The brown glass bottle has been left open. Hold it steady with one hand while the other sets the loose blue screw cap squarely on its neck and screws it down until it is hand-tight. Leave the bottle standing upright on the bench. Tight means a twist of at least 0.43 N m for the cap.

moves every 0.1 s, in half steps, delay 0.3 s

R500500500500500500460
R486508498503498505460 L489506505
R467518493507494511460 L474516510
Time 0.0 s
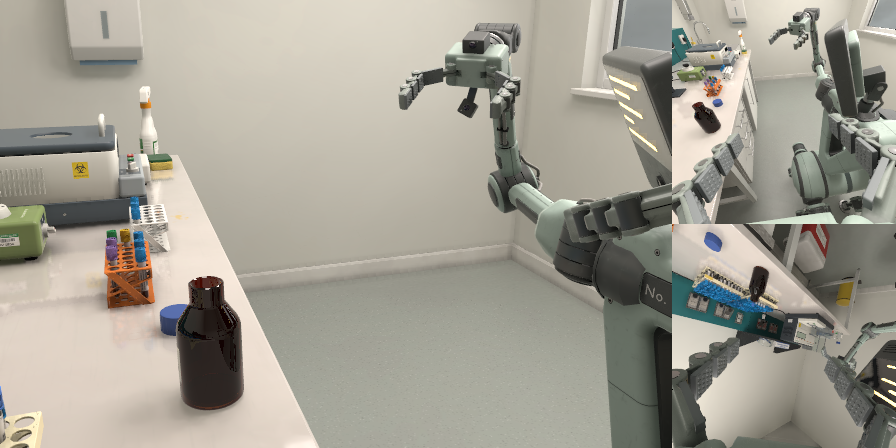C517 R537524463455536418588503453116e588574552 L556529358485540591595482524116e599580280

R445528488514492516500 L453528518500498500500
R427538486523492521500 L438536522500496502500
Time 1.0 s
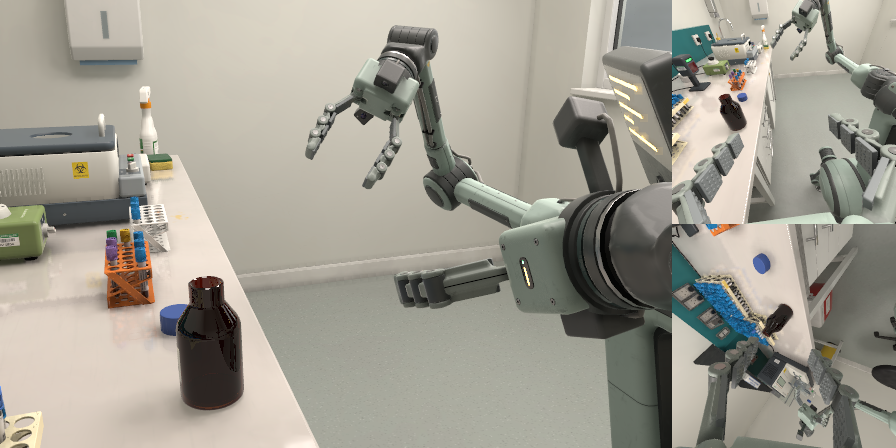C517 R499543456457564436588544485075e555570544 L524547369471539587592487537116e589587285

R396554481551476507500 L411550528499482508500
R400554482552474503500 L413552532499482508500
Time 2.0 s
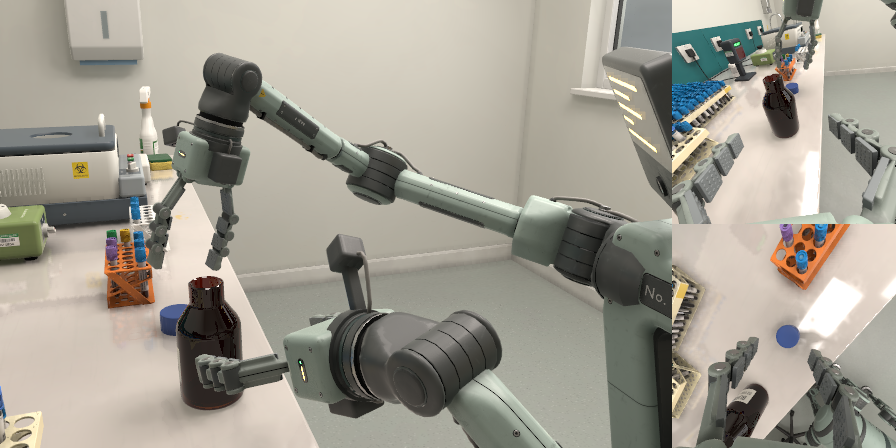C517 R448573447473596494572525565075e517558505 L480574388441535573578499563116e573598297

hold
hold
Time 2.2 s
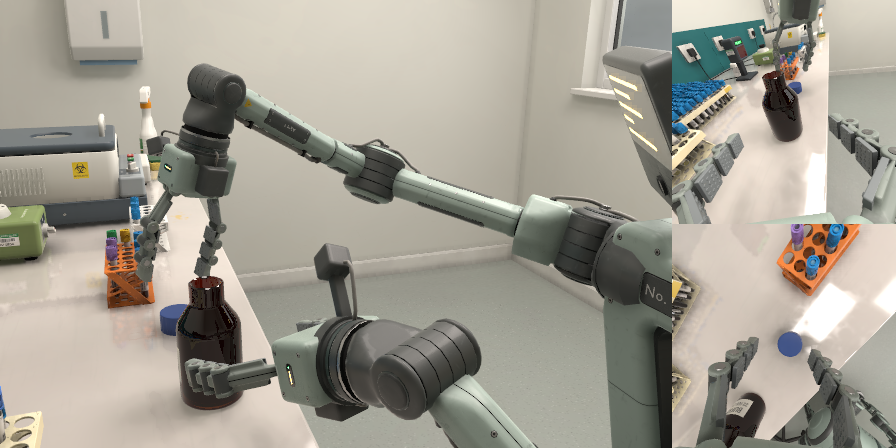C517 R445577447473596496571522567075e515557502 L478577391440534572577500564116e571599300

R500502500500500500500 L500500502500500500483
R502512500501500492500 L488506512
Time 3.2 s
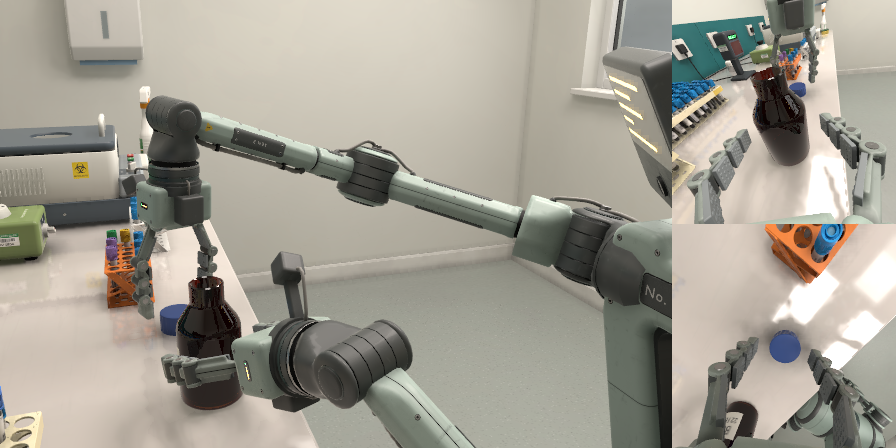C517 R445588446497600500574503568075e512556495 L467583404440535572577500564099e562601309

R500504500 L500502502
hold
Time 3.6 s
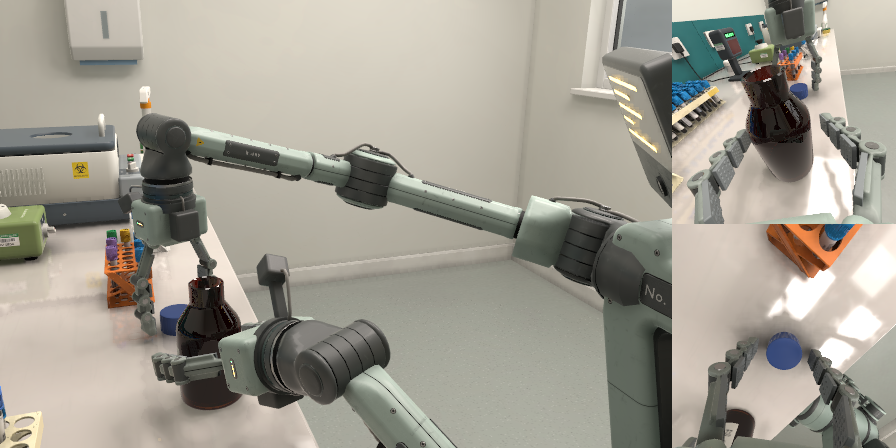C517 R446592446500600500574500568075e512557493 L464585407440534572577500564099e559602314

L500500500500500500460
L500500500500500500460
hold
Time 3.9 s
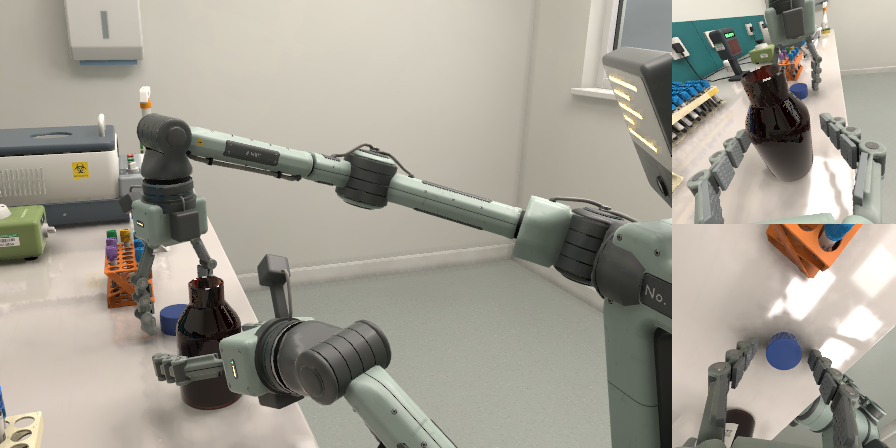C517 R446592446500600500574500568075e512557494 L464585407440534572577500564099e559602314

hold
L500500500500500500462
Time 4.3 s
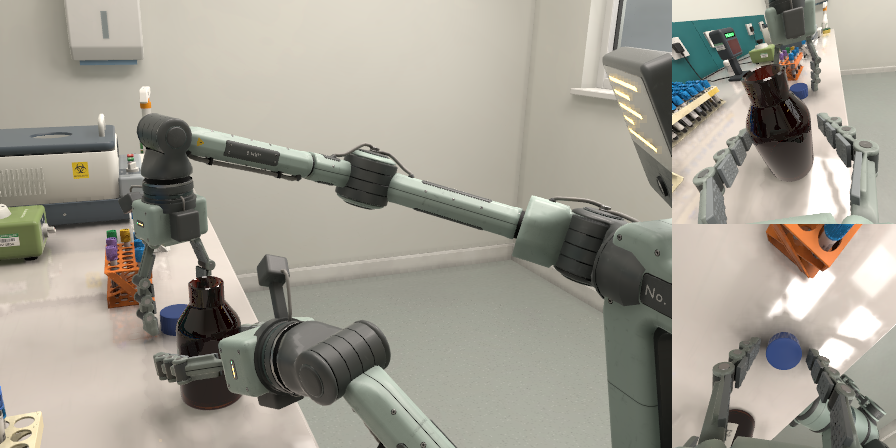C517 R446592446500600500574500568064e512557494 L464585407440534572577500564088e559602314

R500496500
R500474498
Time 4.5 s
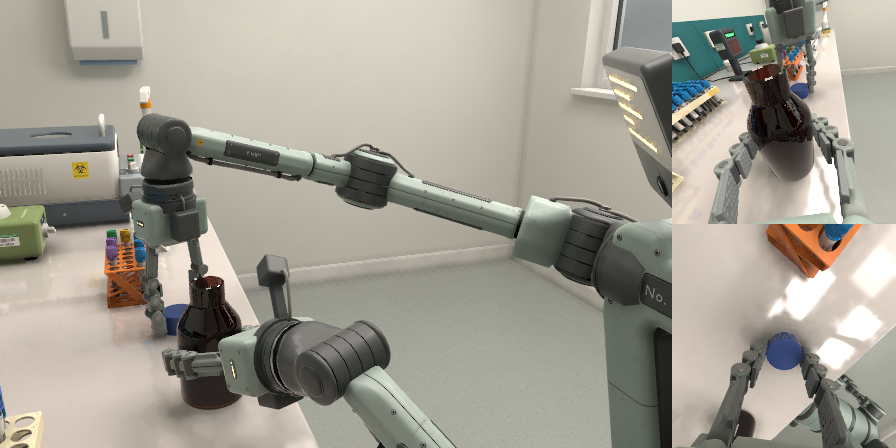C517 R446592446500600500574500568046e512557494 L464585407439534572576500564068e559602314

R501448496500498500500e504466484
R503424492500490500500e510440475
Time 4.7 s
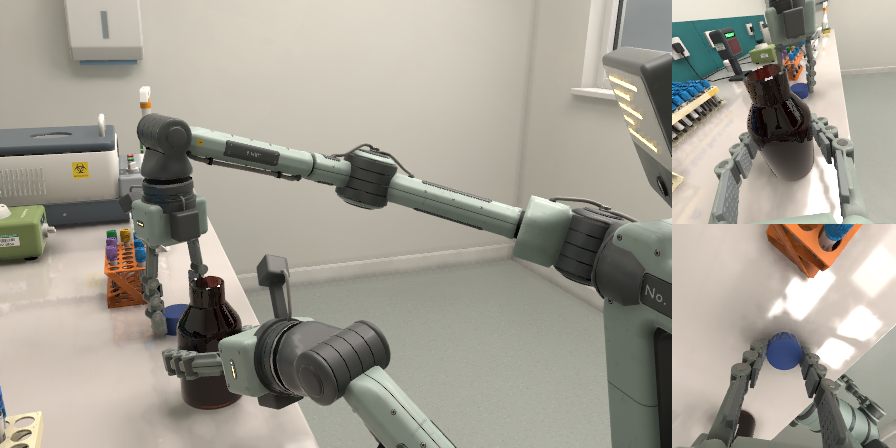C517 R446592446500600500574500568046e512557494 L464585407439534572576500564068e559602314

R506408489500478500500e513428465
R512400475500464502500e514426456
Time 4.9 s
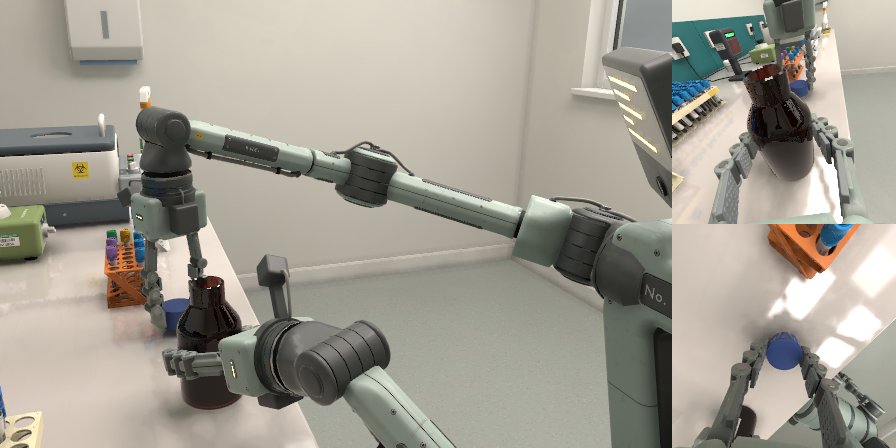C517 R446589446500600500573500568046e512556493 L464585407439534572577500564068e559602314

R520398460502452502500e518426444
R526410445502444500500e517438436
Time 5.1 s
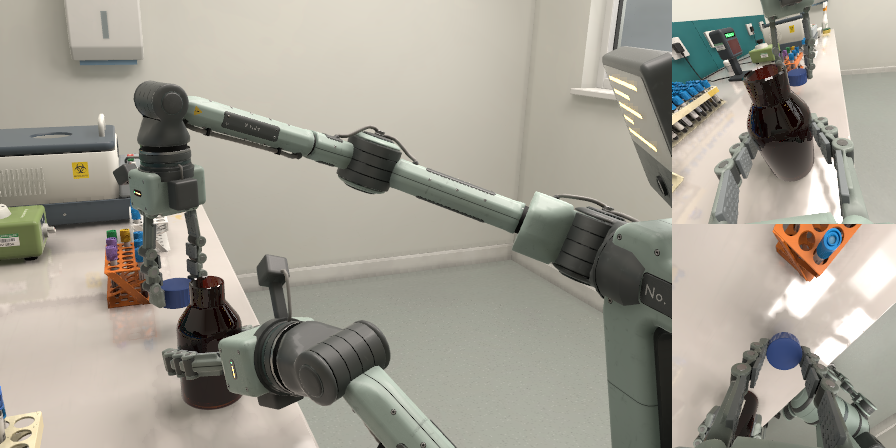C517 R446579445501600500570500572046e512549490 L464585407439534572577500564068e559602314

R534428432500442500500e515450437
R537450422500440500500e514464445
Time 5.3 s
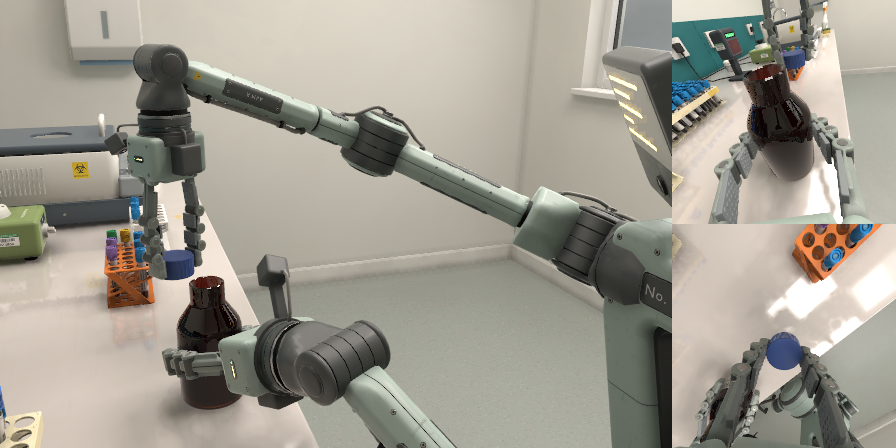C517 R448568442500600500557500582046e514541485 L464585407439534572576500564068e559602314

R540466417500438500500e509478451
R540484417500438500500e504488460
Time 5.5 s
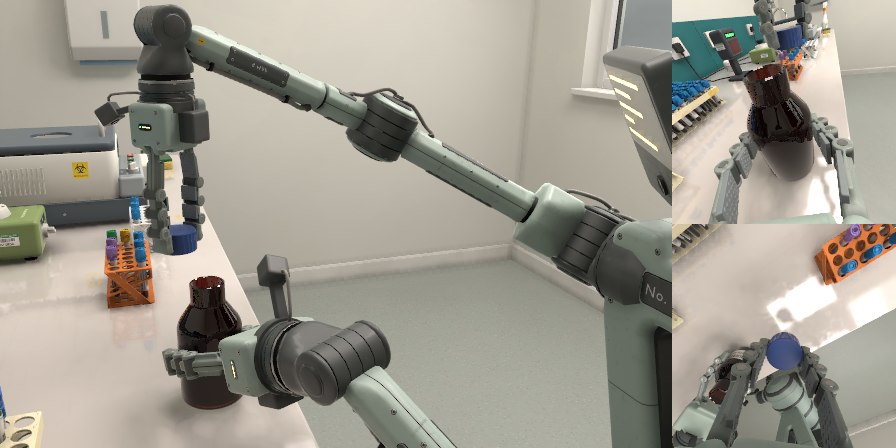C517 R451558435500600500538500593046e516534478 L464585407439534572577500564068e559602314

R539498421500438500500
R534508430500442500500
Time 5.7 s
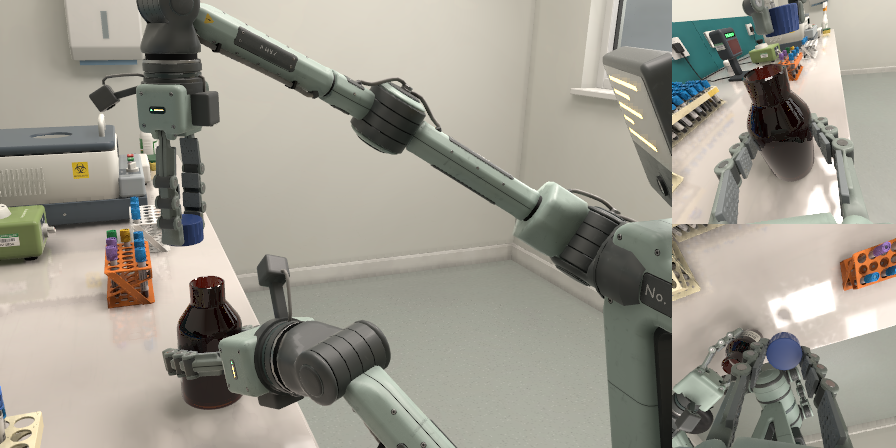C517 R455553426500600500515500599046e518529472 L464585407440534572577500564068e559602314

R529516439498450498500
R518520460498470498500
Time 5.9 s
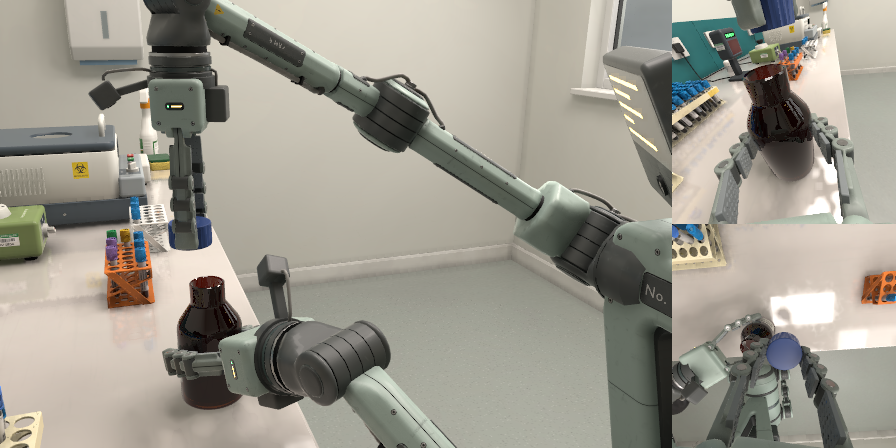C517 R460552417499600501491499600046e518528467 L464585407440534572577500564068e559602314

R511520479
R505514493
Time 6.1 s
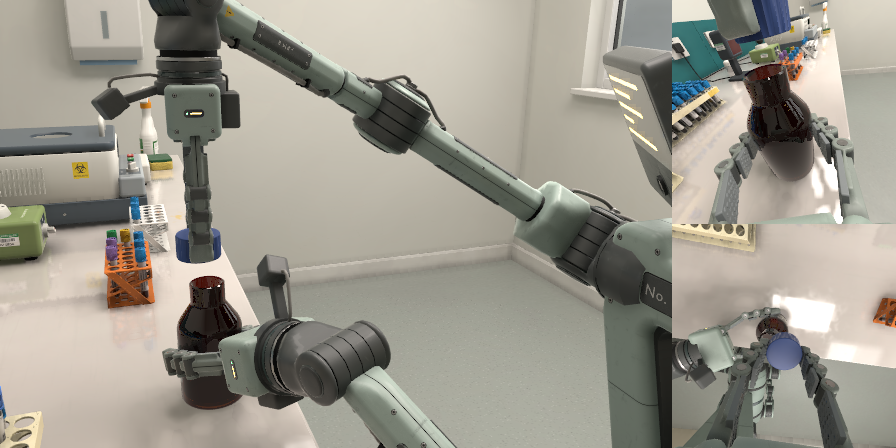C517 R463553409499600501470499595046e518528464 L464585407440534572577500564068e559602314

hold
hold
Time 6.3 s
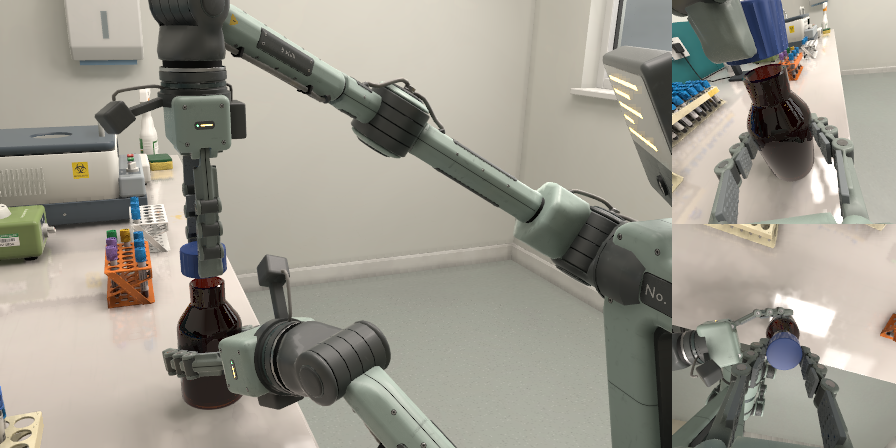C517 R465556405500600500461500592046e518529462 L464585407440534572577500564068e559602314

hold
R500500502
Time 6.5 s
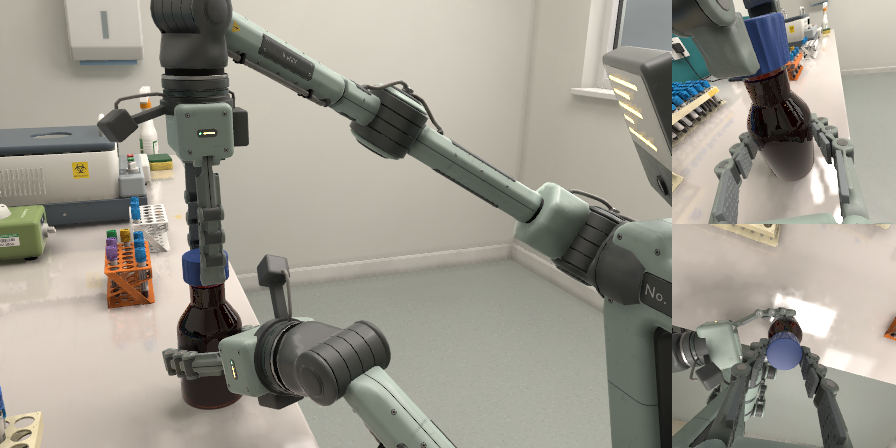C517 R465557405500600500461500592046e517530463 L464585407440534572577500564068e559602314

R499504504
R499506504
R500508502
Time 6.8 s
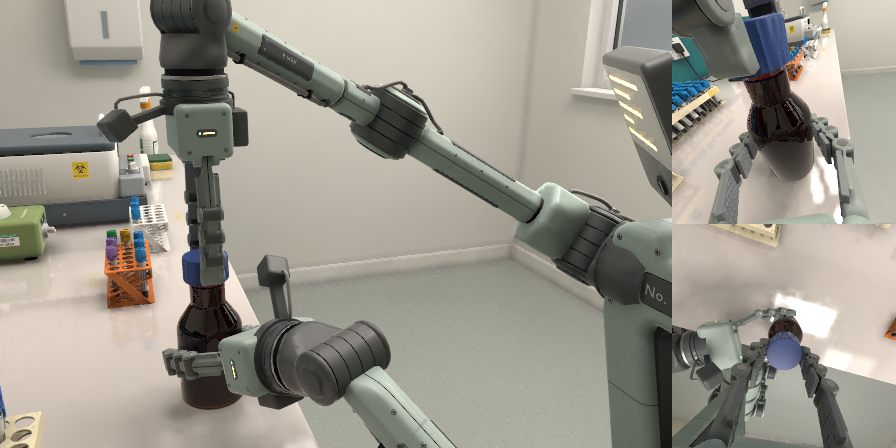C517 R465557405500600500462500592046e517530463 L464585407440534572577500564068e559602314

R500508500
R500508500
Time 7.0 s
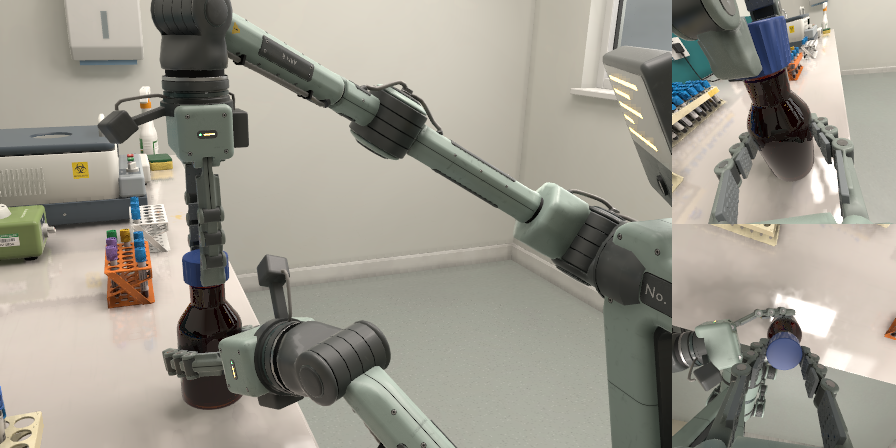C517 R465557405500600500462500592046e517530464 L464585407440534572577500564068e559602314

R500506500
hold
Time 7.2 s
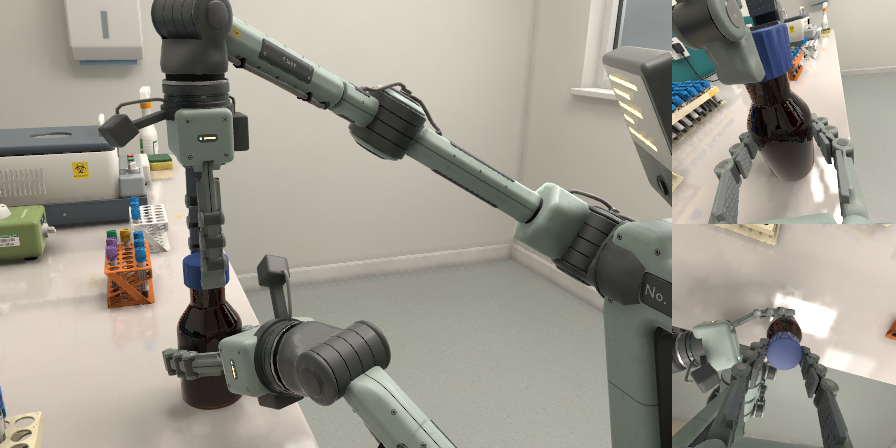C517 R465558406500600500462500592046e517530464 L464585407440534572577500564068e559602314

hold
hold
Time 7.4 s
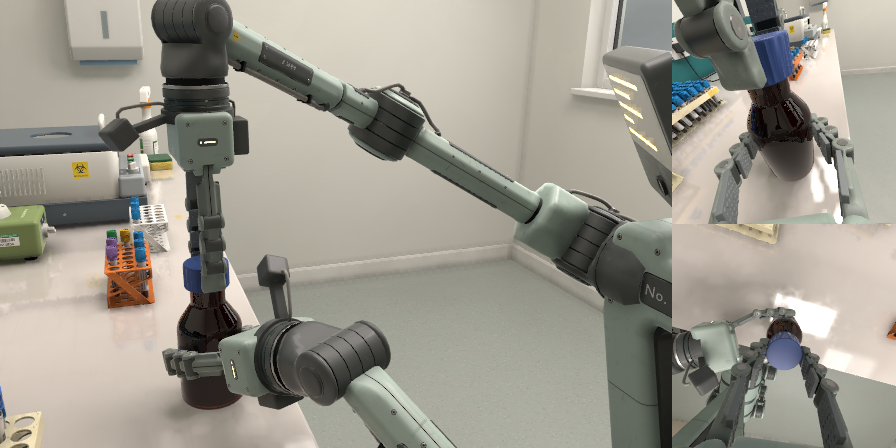C517 R465559406500600500462500592046e517531465 L464585407440534572577500564068e559602314

R500508502
R500516500
R500518500
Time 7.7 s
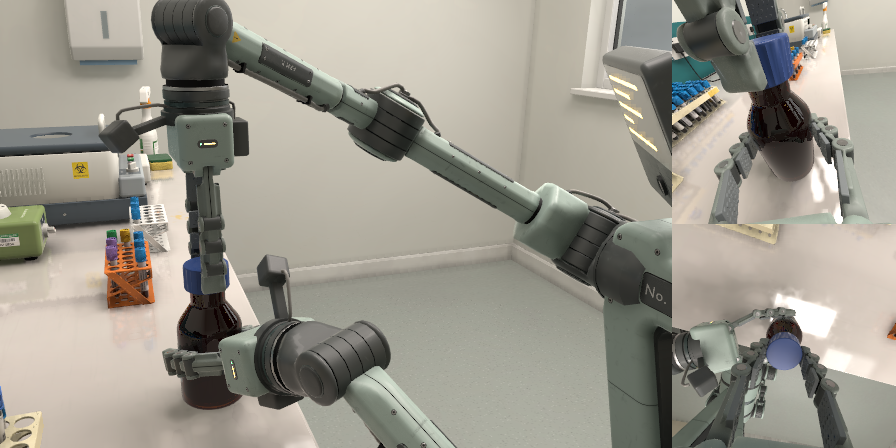C517 R465559406500600500462500592046e516531465 L464585407440534572577500564068e559602314

R500514500500504500500
R500508500500526500500
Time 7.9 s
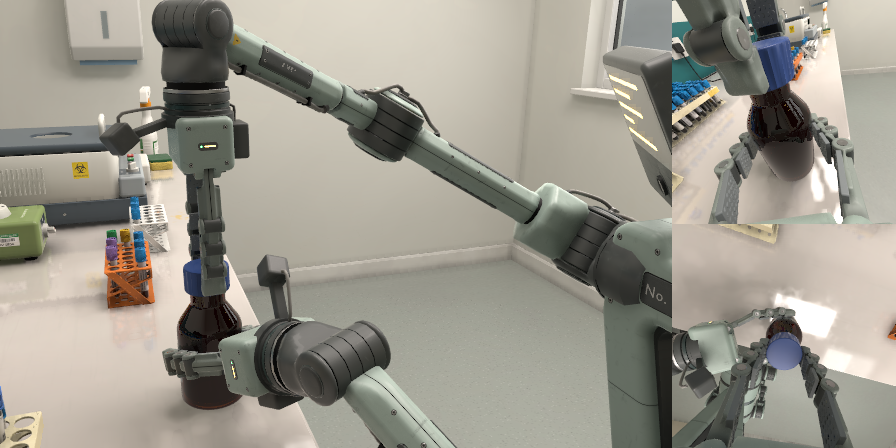C517 R465561406500600500462500592046e516531466 L464585407440534572577500564068e559602314

R500506500500552500500
R500506500500576500500e504492501
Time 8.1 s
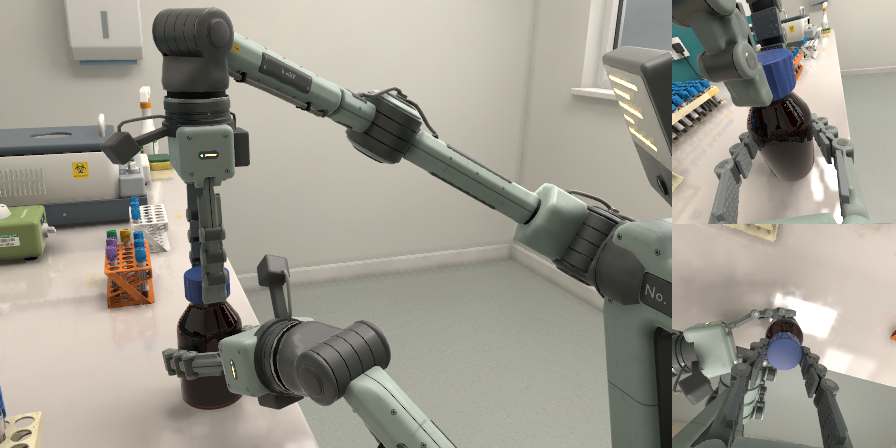C517 R465562406500600500462500593046e516532467 L464585407440534572577500564068e559602314

R500506500500594500500
R500506500500602500500
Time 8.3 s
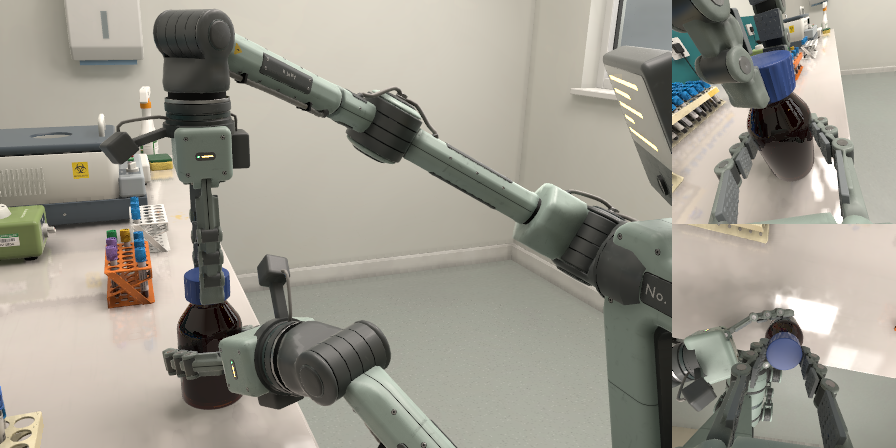C517 R465562406500600500475500597046e516532467 L464585407440534572577500564068e559602314

R500506500500602500500
R500506502500602498500e506488499
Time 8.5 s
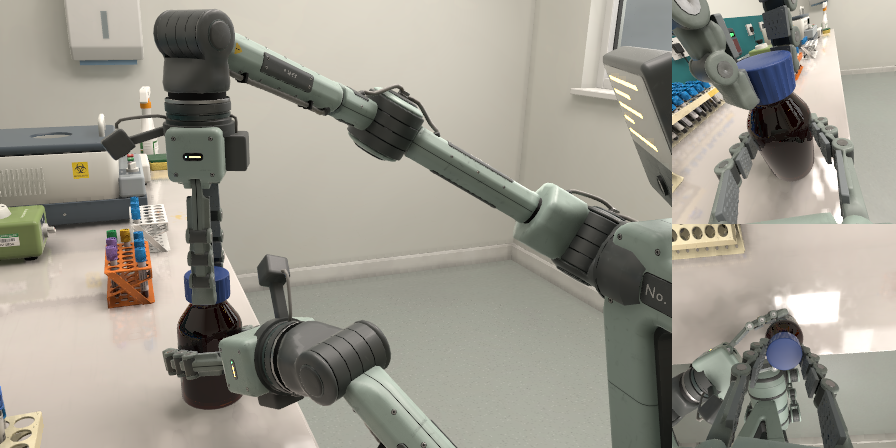C517 R465562405500600500506500600046e516531467 L464585407439534572577500564068e559602314

R500506502500602498500
R500506502502602500500
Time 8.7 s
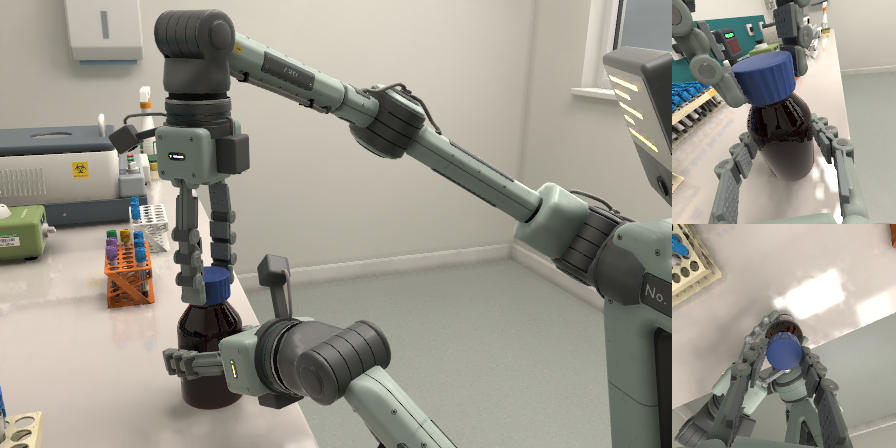C517 R465562405500600500543500590046e517530467 L464585407439534572577501564068e559602314

R500504502502602500500
R500504502500604498500
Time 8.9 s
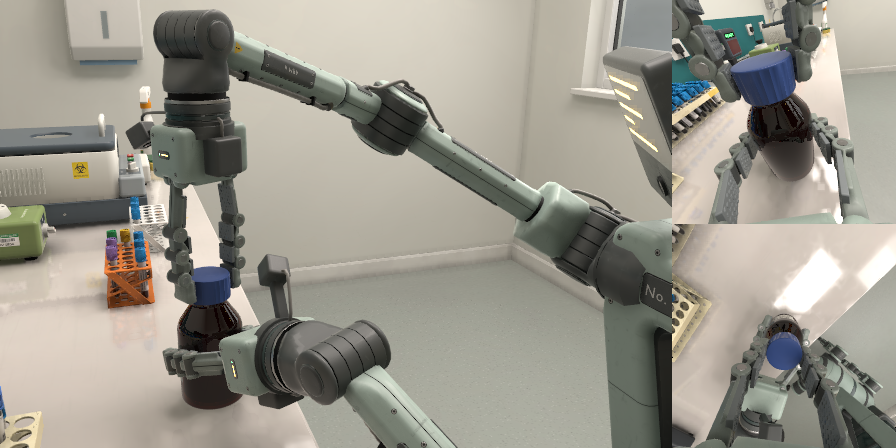C517 R465562405500600499574500567046e518529467 L464585407440534572577501564068e559602314

R500504502500602498500e508486497
R500504502502602500500
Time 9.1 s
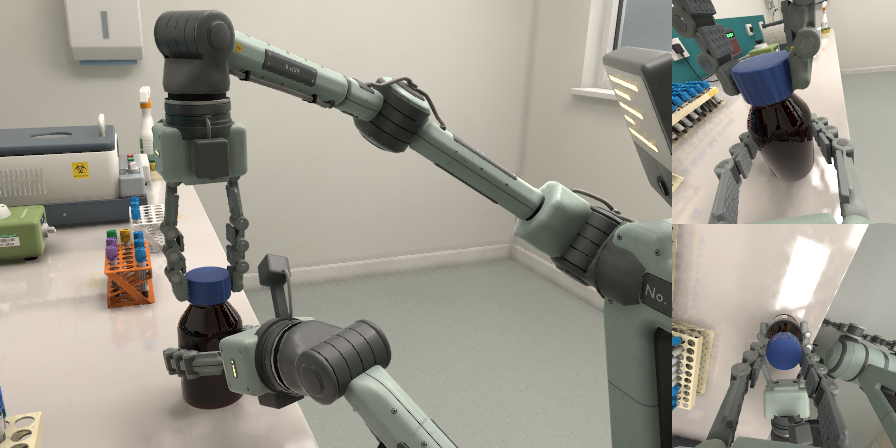C517 R465563405500600500594501534046e518528467 L464585407440534572577501564068e559602314

R502504500502602500500
R502504502500604498500
